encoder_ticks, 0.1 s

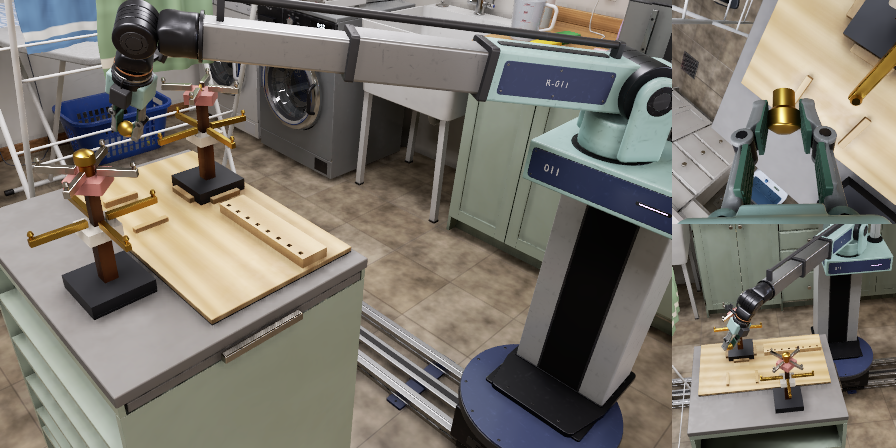R joints 36 96 222 220 -22 -81 -68, 772 -628 177, -2 -45 -89, -54 76 -37, 28. Torso joints 654. Base. Camera 1222 390 635, -60 -60 -53, -72 69 4
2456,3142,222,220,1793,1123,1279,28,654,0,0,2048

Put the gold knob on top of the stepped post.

2523,3201,190,189,2081,1157,1401,1,654,0,0,2048
